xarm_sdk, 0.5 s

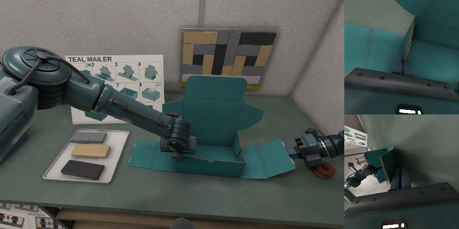R 484 -340 904, 10 81 -57, -2 -58 -82, 4. L 501 1 894, 43 -2 -90, -5 -100 0, 3. Base. Camera 113 5 1384, 77 4 -63, 5 -100 0
right.set_servo_cartesian([484.2, -339.7, 903.6, -125.1, -2.2, -5.3])
right.set_gripper_position(28)
left.set_servo_cartesian([500.7, 0.9, 893.9, 179.8, -25.2, -2.8])
left.set_gripper_position(20)
base.move(0.0, 0.0, 0.0)

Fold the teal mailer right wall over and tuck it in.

right.set_servo_cartesian([487.3, -294.5, 929.8, -118.4, -2.1, -5.9])
right.set_gripper_position(328)
left.set_servo_cartesian([501.0, -0.8, 887.8, 179.9, -25.5, -2.6])
left.set_gripper_position(0)
base.move(-0.1, -0.2, 0.0)
